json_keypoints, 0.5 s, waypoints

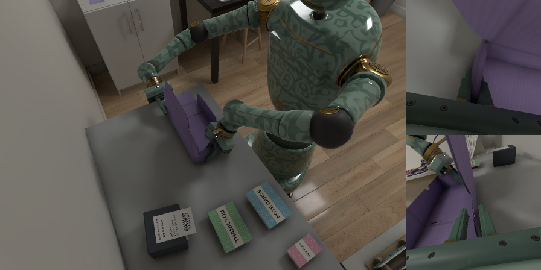R 625 -139 50, -1 97 -25, 100 1 -1, 22. L 579 109 22, 52 -1 -85, 0 -100 0, 9. Base. Camera 780 513 799, -24 -52 -82, -89 46 -3
{"right": {"points": [627.1, -255.0, 79.1, 604.7, -138.9, 49.8, 646.3, -138.4, 49.5]}, "left": {"points": [516.6, 110.0, 124.9, 578.9, 94.8, 22.4, 578.9, 123.9, 22.3]}, "base": [0.0, 0.0, 0.000]}

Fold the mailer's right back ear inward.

{"right": {"points": [629.0, -299.6, 95.3, 615.2, -183.0, 64.6, 651.6, -185.9, 59.2]}, "left": {"points": [516.5, 109.1, 123.8, 579.4, 98.7, 21.6, 579.4, 118.7, 21.5]}, "base": [0.1, 0.1, 0.000]}
